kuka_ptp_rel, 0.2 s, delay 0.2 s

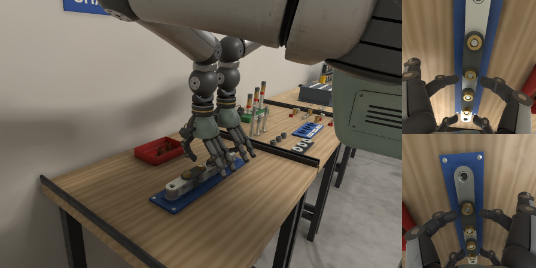R joints 100 23 -113 111 -69 5 -4, 444 -87 66, -6 0 -100, -100 0 6, 36, tips 0 -29 129, 23 91 138, 0 25 130, -23 91 138. L joints 99 15 -112 106 -69 6 1, 444 35 66, -5 0 -100, 100 0 -5, 35, tips 0 28 129, 23 -91 138, 0 -25 130, -23 -91 138. Torso joints 770. Base. Camera 54 580 415, 55 -75 -36, -79 -61 6

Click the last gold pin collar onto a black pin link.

R: PTP_REL {A1 5.60, A2 2.82, A3 -1.49, A4 9.25, A5 1.90, A6 0.17, A7 5.74}
R: GRIP(48.8)
R: SET_index({index_x 0.0, index_y 1.8, index_z -1.6})
R: SET_ring({ring_x 0.0, ring_y 1.0, ring_z -0.8})
L: PTP_REL {A1 5.01, A2 4.36, A3 -2.18, A4 8.16, A5 2.10, A6 0.72, A7 3.07}
L: GRIP(48.5)
L: SET_thumb({thumb_x 0.0, thumb_y -0.3, thumb_z -1.2})
SET_torso({t1 -1.1})
